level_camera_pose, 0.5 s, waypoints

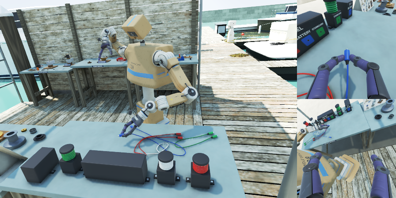R -399 279 1577, 0 73 -68, -87 34 36, 126, tips 0 -74 146, 0 74 147. L -206 634 915, -77 56 -31, -37 0 93, 8, tips 0 14 145, 0 -10 146. Base. Camera 1562, -3 41 91, 100 8 0
R400570644500573432413534536126t500500500i500500500 L448659479423556469463500593008t500500500i500500500 B500500500

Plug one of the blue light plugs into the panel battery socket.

L445659460455556430416500554000t500465477i500547460
